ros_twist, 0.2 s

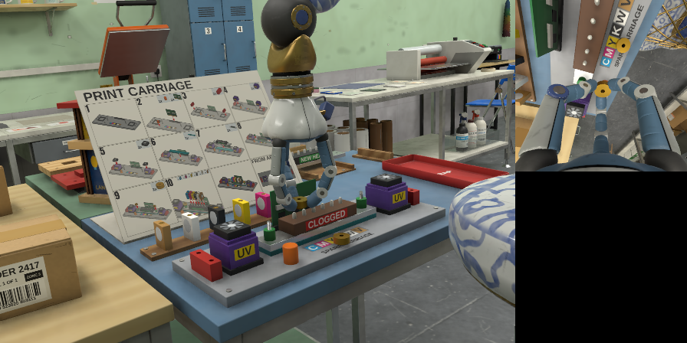R 361 259 84, 1 1 -100, -97 23 0, 19, tips 0 -15 146, 16 11 146, -15 9 146. Base. Camera -181 704 304, 80 -55 -24, -59 -81 -8

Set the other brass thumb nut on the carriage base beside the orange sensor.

twist: {linear: {x: -0.053, y: -0.049, z: -0.063}, angular: {x: -0.02, y: 0.02, z: -1.70}}
gripper: {position: 0.004}
thumb: {thumb_x: 0.000, thumb_y: 0.000, thumb_z: 0.000}
index: {index_x: 0.000, index_y: 0.000, index_z: 0.000}
middle: {middle_x: 0.005, middle_y: 0.000, middle_z: -0.001}
cmd_vel: {linear: {x: 0.000, y: 0.000}, angular: {z: 0.00}}
